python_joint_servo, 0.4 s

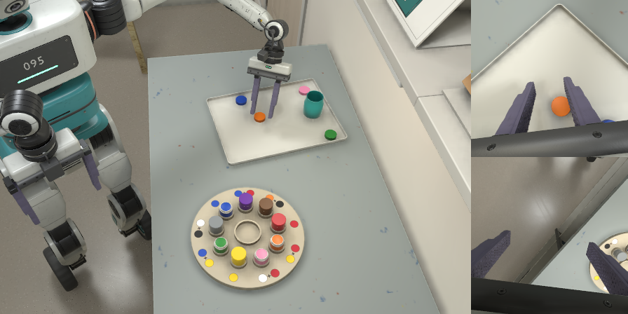R joints 115 25 -95 87 -68 97 -118, 466 -100 314, 0 0 -100, 0 100 0, 128. L joints 95 100 -114 82 -59 66 -86, 346 559 70, 26 -38 -89, -84 -54 -1, 48. Torso joints 381. Camera 1108 -157 1123, -49 39 -78, 62 79 1
right.servo_j([2.010, 0.438, -1.652, 1.518, -1.178, 1.696, -2.052])
right.gripper.move(0.128)
left.servo_j([1.658, 1.745, -1.984, 1.429, -1.030, 1.156, -1.505])
left.gripper.move(0.048)
torso.move(0.381)

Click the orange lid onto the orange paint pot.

right.servo_j([2.010, 0.438, -1.653, 1.519, -1.179, 1.695, -2.051])
left.servo_j([1.611, 1.725, -2.084, 1.318, -0.908, 1.126, -1.730])
